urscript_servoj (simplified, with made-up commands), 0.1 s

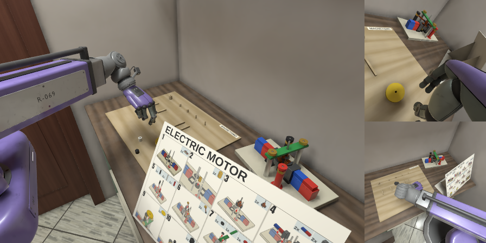R joints -40 83 38 -36 -94 108, 504 233 134, 1 -1 -100, 39 -92 1, 28, tips 15 26 122, 24 69 123, 6 69 123, -8 31 78, -18 32 70. Torso joints 696. Base. Camera 282 -422 584, 41 72 -57, 86 -51 -3
servoj([-0.6980, 1.4502, 0.038, -0.6302, -1.6473, 1.8813])
rq_move(178)
set_thumb([0.015, 0.026, 0.122])
set_index([0.024, 0.069, 0.123])
set_middle([0.006, 0.069, 0.123])
set_ring([-0.008, 0.031, 0.078])
set_little([-0.018, 0.032, 0.070])
set_torso([0.696])
set_base([0.000, 0.000, 0.0000])

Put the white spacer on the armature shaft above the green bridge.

servoj([-0.7755, 1.3805, 0.046, -0.6046, -1.6104, 1.9590])
rq_move(179)
set_ring([-0.008, 0.031, 0.077])
set_base([0.000, 0.000, -0.0003])
